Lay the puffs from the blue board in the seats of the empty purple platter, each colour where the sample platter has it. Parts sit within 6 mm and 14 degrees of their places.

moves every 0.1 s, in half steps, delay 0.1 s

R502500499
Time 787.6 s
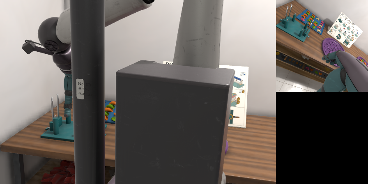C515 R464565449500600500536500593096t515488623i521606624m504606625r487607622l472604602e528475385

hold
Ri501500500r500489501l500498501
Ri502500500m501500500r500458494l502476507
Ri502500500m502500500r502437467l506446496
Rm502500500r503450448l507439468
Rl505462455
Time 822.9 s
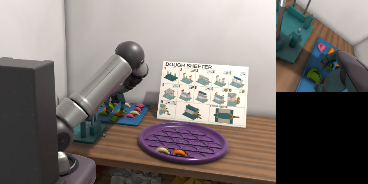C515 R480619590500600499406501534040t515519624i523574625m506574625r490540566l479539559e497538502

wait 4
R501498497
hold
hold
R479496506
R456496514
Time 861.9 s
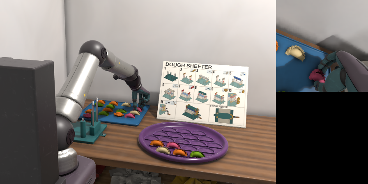C515 R508626627500600500553500585030t515525624i524570625m506568625r490540566l479539559e463541527

R501480497i500498500m500498500r500500497
R500460494r500501498l501501498
R498440482t500502500r500501498
R496430455500498500500t500502500i500499500m500499500l500501499
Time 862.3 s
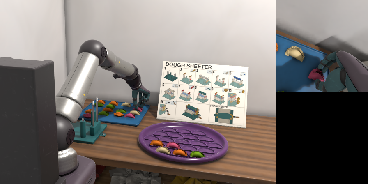C515 R508624627500600500553500585025t515529623i524569625m506567625r490541562l479539556e463540526

R494432419500494500500m500499500
R495444389500490500500t500502501i500496500m500496500r500499505l500499504
R496462367500488500500i500496500m500496500
R499478360500488500500t500502500i500495500m500496500
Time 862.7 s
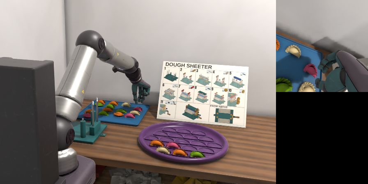C515 R508614618500600500551499586021t515530624i524568625m506565625r490541562l479540556e462529517

R506490355498488501500t500504500i500495500m500496500
R506496385t500504500i500495500m500496500
R505498428498494501500t499504500i500495500m500495500
Rt499504500i500495500m500495500
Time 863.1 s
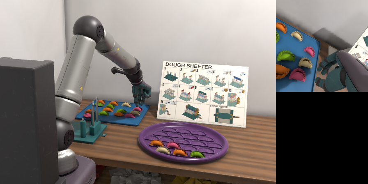C515 R508612596500600500546500589012t516534624i524561625m506560625r490540566l479539560e463517501

Rt500504500i500495500m500495500
Rt500504500i500495500m500495500
Rt500504500i500495500m500495500
R499498498t500494500i500504500m500508500
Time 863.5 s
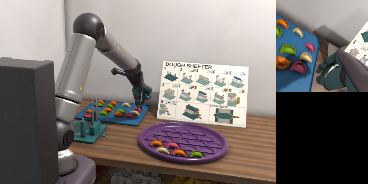C515 R508612593500600500545500589001t515538624i524555626m506553625r490540566l479539560e464516498

R496496506t500481500i500518500m500517499
R491494516t500480500m500517500
R481492530500502500500i500515500m500514501
R476494545m500508501
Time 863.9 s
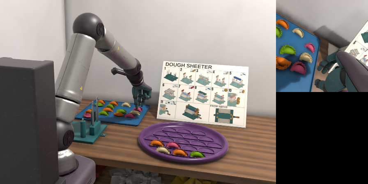C515 R508611593500600500545500589028t515525625i524568626m506566625r490540566l479539560e463516499

R473494565500504500500
R477496581500504500500
R483498594500506500500
R494498598502506499500
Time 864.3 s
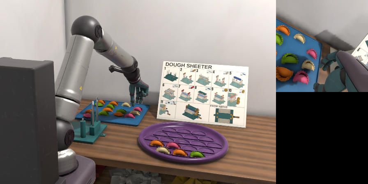C515 R504611602500600499546501589041t515519624i524574626m506574626r490540566l479539560e461519505

R506504598502506499500
R518510594502506499500
R526522582
R527530569502504499500
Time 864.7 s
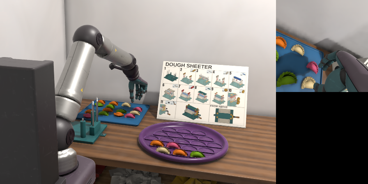C515 R504611618500600500549500587041t515519624i524574626m506574626r490540566l479539560e461528516

R523534545
R516532526
R509522512500502500500
hold
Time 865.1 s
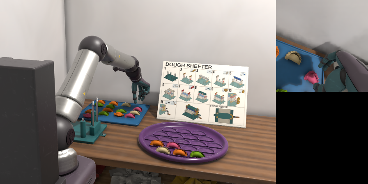C515 R508616627500600500551500586041t515519624i524574626m506574626r490540566l479539560e463537524

hold
hold
hold
R499510498
R499522498
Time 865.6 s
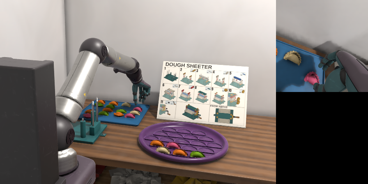C515 R508618628500600500551500586041t515519624i524574626m506574626r490540566l479539560e464538525

R499536498
R499542498
R499540498
R499534498
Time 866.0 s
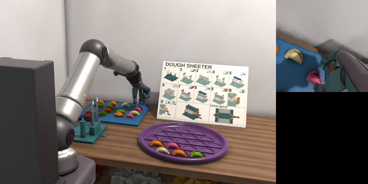C515 R508622628500600500551500586041t515519624i524574626m506574626r490540566l479539560e464540526

hold
R501510497
hold
hold
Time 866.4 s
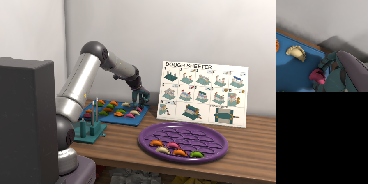C515 R508627628500600500551500586041t515519624i524574626m506574626r490540566l479539560e464541527

hold
R499498498t500506500i500494500m500494500
hold
Rt500506500i500494500m500494500
Rt500505500i500494500m500494500
